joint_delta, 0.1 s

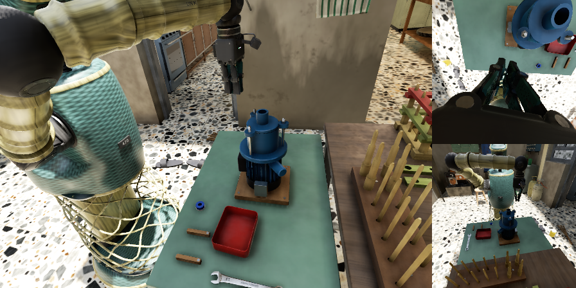R joints 126 14 82 97 -55 -88 -97, 603 152 316, 0 -1 -100, -5 -100 1, 8. Torso joints 444. Camera 891 -493 597, -42 71 -57, 89 43 -13

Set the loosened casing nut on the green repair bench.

R543448474500548550749492 T499
